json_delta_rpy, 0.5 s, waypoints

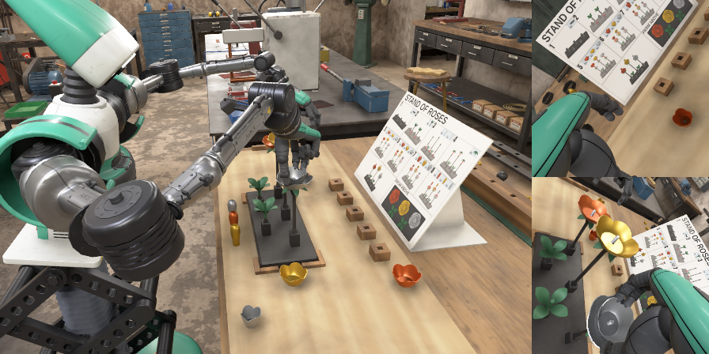R 499 -107 217, 4 1 -100, 54 84 3, 51, tips 16 13 124, 24 79 126, 6 79 125, -10 41 60, -21 41 54. L 590 320 165, 0 0 -100, -91 41 0, 87, tips 15 4 124, 24 -98 125, 6 -98 125, -10 -40 66, -21 -39 60. Base. Camera 360 -895 598, 9 89 -44, 99 -12 -4

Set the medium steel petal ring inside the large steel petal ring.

{"right": {"position": {"x": 0.0, "y": -0.1, "z": 0.2}, "rotation": {"roll": 0.2, "pitch": 0.3, "yaw": -0.5}, "grip": 0.60, "thumb": {"thumb_x": -0.2, "thumb_y": -3.3, "thumb_z": 0.1}, "index": {"index_x": 0.2, "index_y": 3.4, "index_z": 0.1}, "middle": {"middle_x": 0.0, "middle_y": 3.3, "middle_z": 0.2}, "ring": {"ring_x": -0.5, "ring_y": -0.4, "ring_z": 0.3}, "little": {"little_x": 0.6, "little_y": -0.4, "little_z": 0.3}}, "left": {"position": {"x": -0.1, "y": -0.1, "z": 0.1}, "rotation": {"roll": 0.1, "pitch": -0.1, "yaw": -0.5}, "grip": 0.91, "thumb": {"thumb_x": 0.1, "thumb_y": 0.2, "thumb_z": 0.0}, "index": {"index_x": 0.0, "index_y": -0.2, "index_z": 0.0}, "middle": {"middle_x": 0.0, "middle_y": 0.1, "middle_z": 0.0}, "ring": {"ring_x": 0.0, "ring_y": 0.0, "ring_z": 0.1}, "little": {"little_x": 0.3, "little_y": 0.0, "little_z": 0.0}}, "base": {"forward": -0.3, "left": 0.3, "turn_left": 0.0}}
